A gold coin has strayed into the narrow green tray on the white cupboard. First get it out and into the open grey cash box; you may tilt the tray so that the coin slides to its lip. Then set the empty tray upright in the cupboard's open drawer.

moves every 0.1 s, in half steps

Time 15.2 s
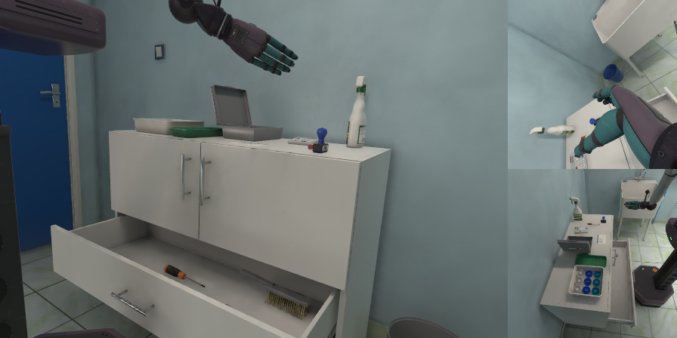C510 R514458454565516574563544436096t515488623i521606624m504606625r487607622l472604602e446355428

R499498498
Rm500498500
Ri498500500m500481499r500489501l500498501
Ri496500500m500456485r500458494l502476507
Ri495500500m502446462r502437467l506446496
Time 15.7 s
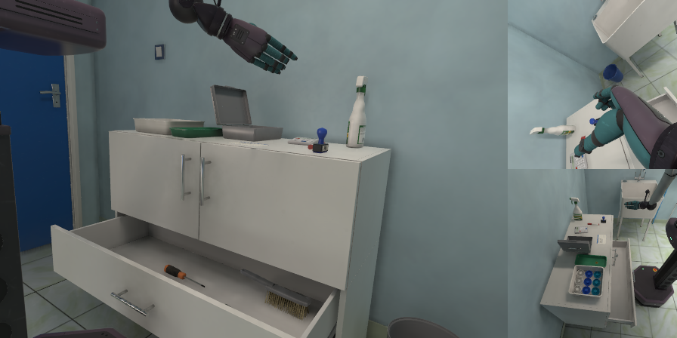C510 R514458454565516574563544436085t515488623i518605624m504571616r487575619l473588608e445355428

Rm502460457r503451448l507440468
Ri498500500m502484470l505463455
Rl501490466
Rm500499494l500500486
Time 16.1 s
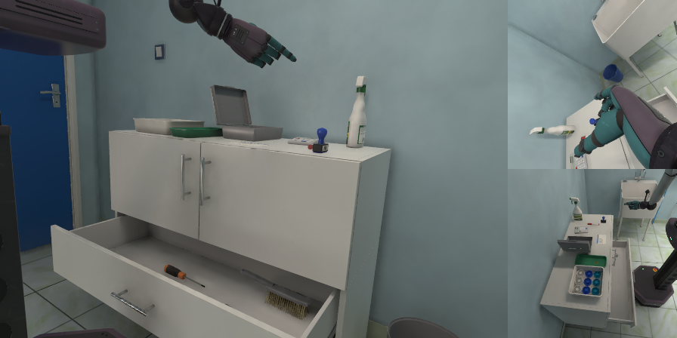C510 R514458454565516574563544436072t515488623i515605624m506544578r490540571l479538564e445354428

R497500500t500501500i500499500m500500496r500501495l500501494
R488506514495494496500t500512501i500489501
R472514539487484493500t500515501i500487501
R454524571476470485500t500513498i500485494r500500499
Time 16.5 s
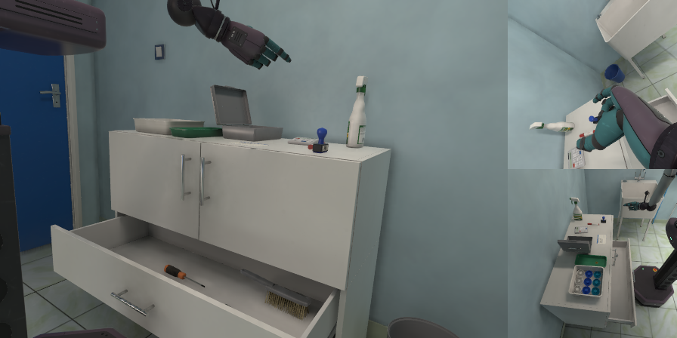C510 R511459458561518577567539437053t515501624i515593625m506544575r490541566l479539560e446355429

R437534599466456478500t500511493i500486487
R427540614458446475500t501512484i501487484
R423542623452440471500t501510485i501490489
R421542624450438471500t500511490i500497495
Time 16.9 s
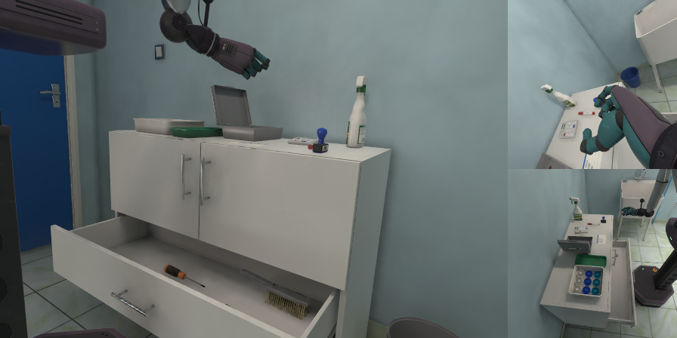C510 R499467479539532587589513456030t517515608i516576608m506544575r490540566l479539560e451362440

R422540625448434469500t500504496i500498499
R423540623448434469500t500503499i500497500
R424538621448434469500i500498499m500500499
R424538621448434469500t500507499i501493498m500500497r500500498l500501498
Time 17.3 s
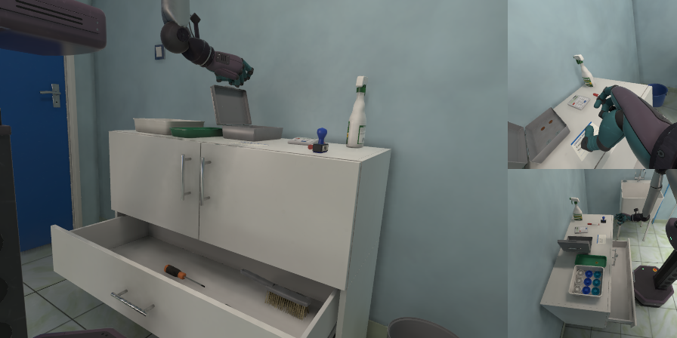C510 R485475500512554583599487493024t516520606i517573607m506544574r490540566l479539560e448366454

R424538624448434469500t500502499i500497499m500500499r500500499l500500499
R422538625447434470500t501505499i501494499m500500498r500500498l501500498e435498573
R422538628447434470500t500498500i499503501m500500502r500500501l501500501e428496570
R420538629448434469500t500498501e424498569
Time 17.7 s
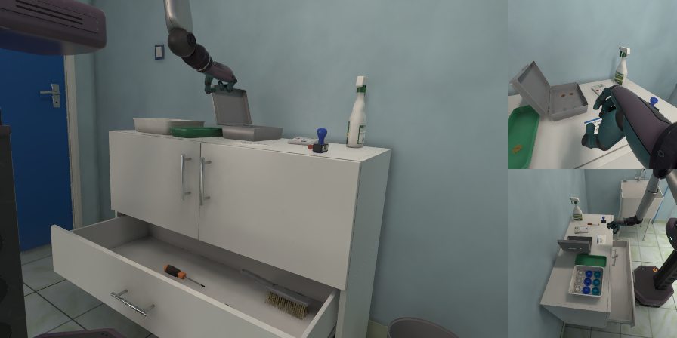C510 R471483522495577563589475538019t517523606i517570607m506544573r490540565l479539559e438366467

R417540632448436469500
R416544630451440472500l500500501
R416546630454444473500
R419550625458448475500
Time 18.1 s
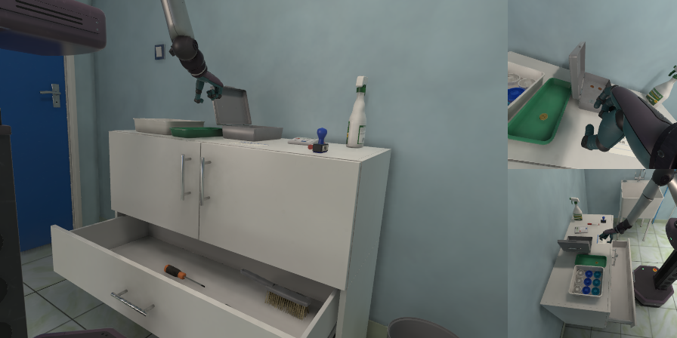C510 R456492544491593535564478573022t517522607i517572607m506544575r490540566l479539560e425368478

R421556621462450476500
R424562614464454480500
R427566609467458480500
R436562594472466484500
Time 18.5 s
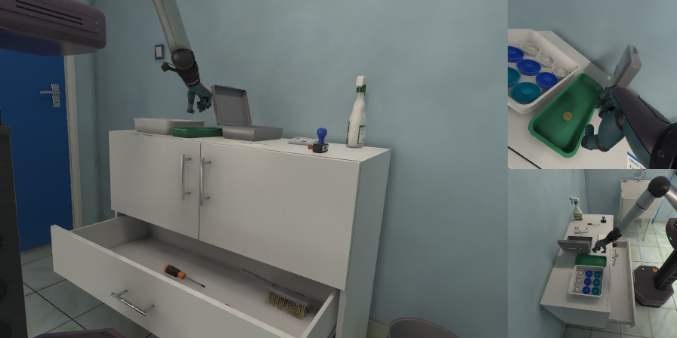C510 R445502561496599515542488590022t517522607i517573607m506544575r490540566l479539560e417377489

R449554577479472486500
R467538548487482490500
R483520523
hold
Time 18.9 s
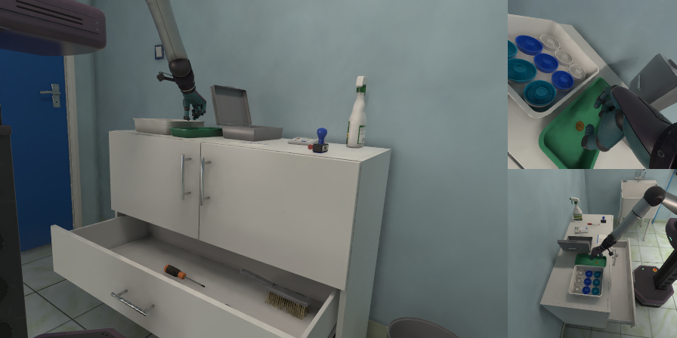C510 R438510571501600504529496595022t517522607i517573607m506544575r490540566l479539560e414386495

hold
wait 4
R502496496
hold
R502496496
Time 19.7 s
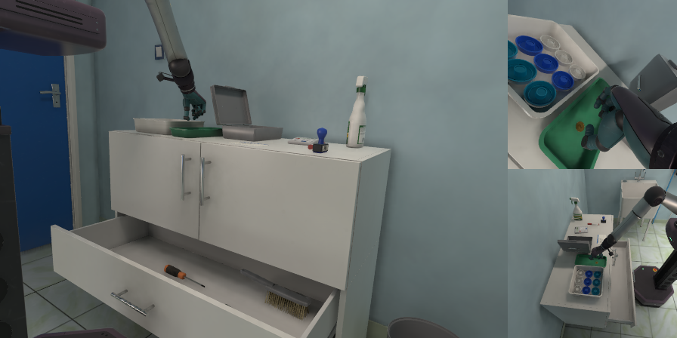C510 R438509571502600504529495595022t517522607i517573607m506544575r490540566l479539560e414386495

hold
hold
R505528491
R510556487
R512574486
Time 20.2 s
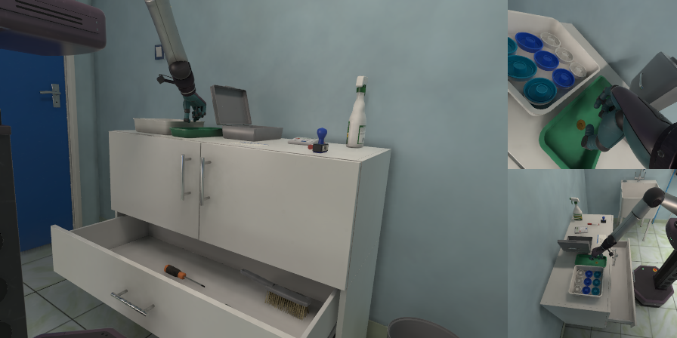C510 R439514570501600504529495596022t517522607i517573607m506544575r490540566l479539560e414389496

R510568490500500500500
R505556494
R502544496
R500526497
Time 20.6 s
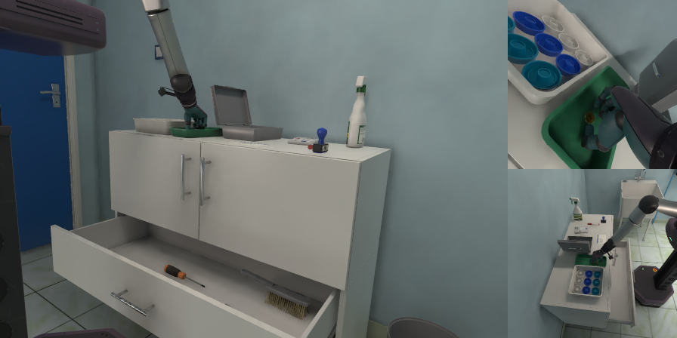C510 R440524569501600504529496596022t517522607i517573607m506544575r490540566l479539560e415398499

hold
R500504497
R500504497
hold
Rt500499501
Rt501502501i500497500
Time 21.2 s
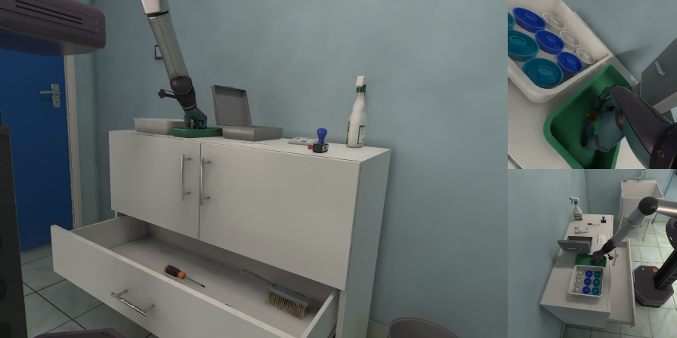C510 R440525569501600504529496596021t516522606i517573607m506544575r490540566l479539560e415399500

Rt501504501i501495501
hold
Ri501495500
Ri500495500
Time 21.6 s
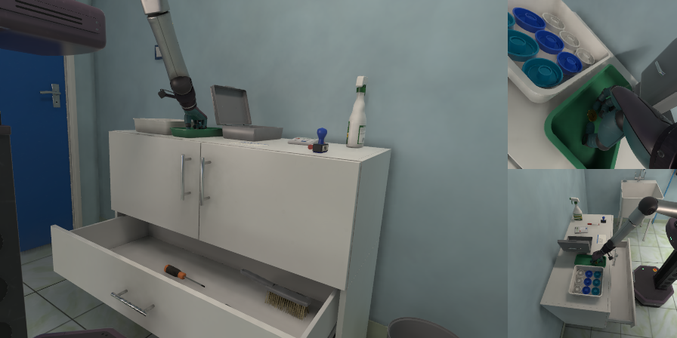C510 R440525569501600504529496596015t517525606i518567608m506544575r490540566l479539560e415399500

Rt500502501i500495500
Rt500502501i500495500
Rt501503501i501495500
Rt501504501i501495500
Rt500501500i500498499m500500499l500500499
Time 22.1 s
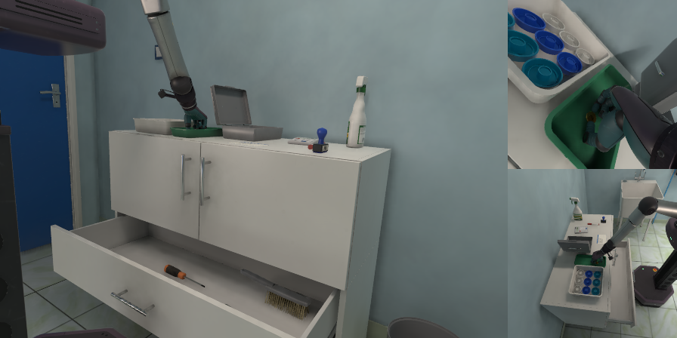C510 R440525570501600504529495596011t517527607i518562609m506544574r490540566l479539560e415399500

Rt500503498i500496497m500500497r500500497l500500498
Rl501500497
Rm500500497r500500497
R502498496t500502499i501495498m500500497r500500497l501500497
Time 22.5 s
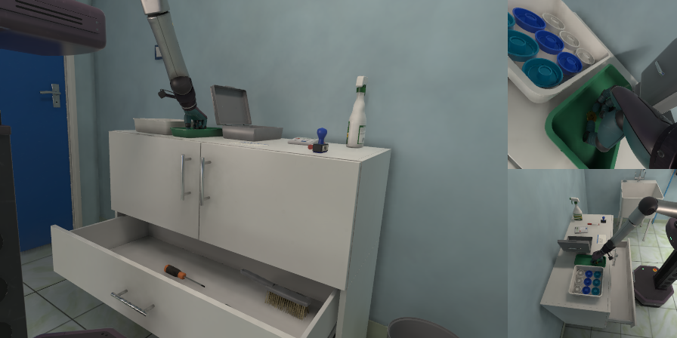C510 R440525570501600504529496596010t517529606i518563608m506544571r490540563l479539557e415399500

R501490494
R500480497m500500497r500500497l500500498
R500470497
R500454497m500500497r500501498l500501498
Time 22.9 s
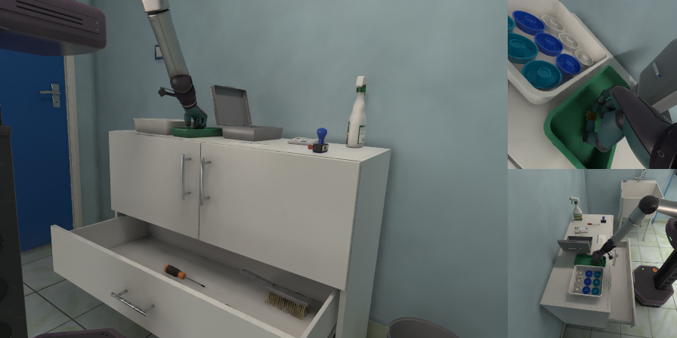C510 R440523570502600504529495596010t517529606i518563608m506544568r491540560l479539554e415397499

R499440496
R500418497m500501498r499501498
R499406498
R500424497m500500499r499501499l500501499
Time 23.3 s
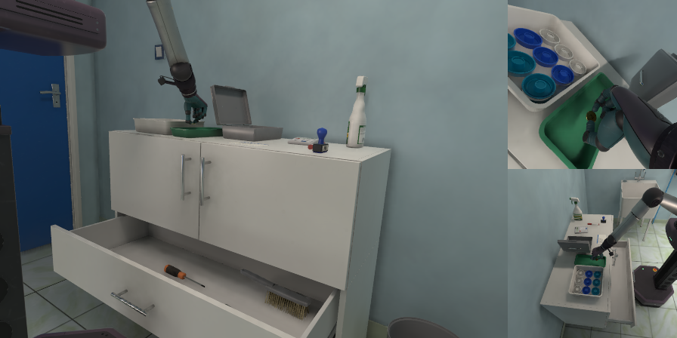C510 R440511569502600504529495595011t517529606i518563608m506545565r490541558l479540553e416387495

R500456497
hold
hold
hold
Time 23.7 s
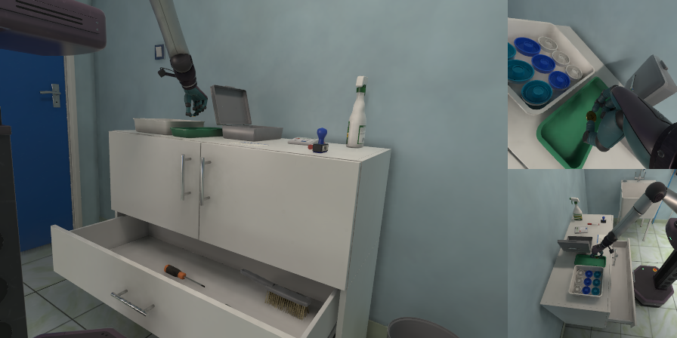C510 R440506569502600504529496596010t517529606i518563608m506544565r490542557l478541552e416383493

hold
R527494476505512506500
R556490455511524511500
R589486429519538518500e548482471
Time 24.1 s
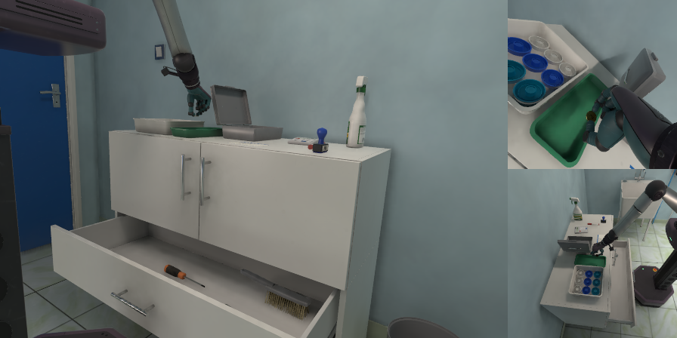C510 R445505565498600508537493593010t517529606i518563608m506544565r490542557l478541552e418381491

R607484413523546523500e561480461
R619484411525554526500e576486454
R623486423526556528500e585494450
R623490466528556526500
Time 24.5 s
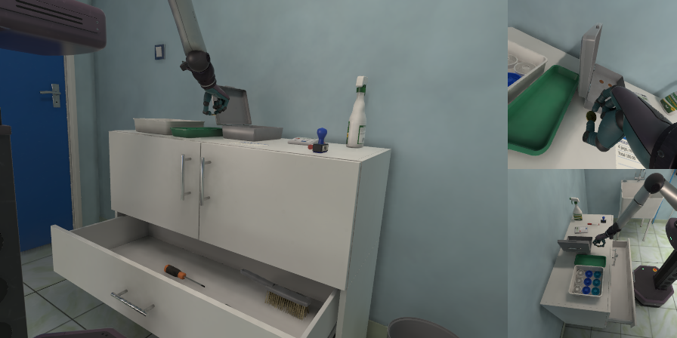C510 R465502552488596525565489575010t517529606i518563608m506544565r490542557l478541552e430379484

R621494513527554525500
R606500565523548523500
R592504596517540519500
R578506614517536515500
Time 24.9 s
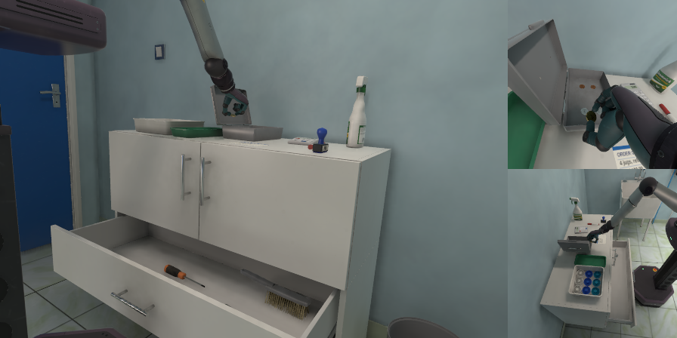C510 R483502564485590541585491552010t517529606i518563608m506544565r490542557l478541552e440387482

R574506620517534515500
R573510621515532513500
R566518616515530513500
R548546589512524509500
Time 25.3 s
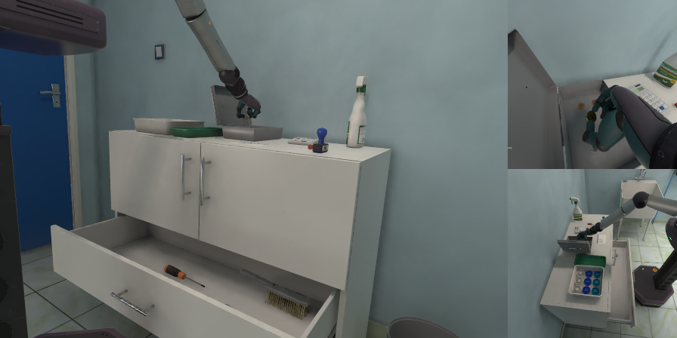C510 R496505585486584552594495534010t517529606i518563608m506544565r490542557l478541552e439404490

R527574558508516507500
R509588528
R500584510
R498568501
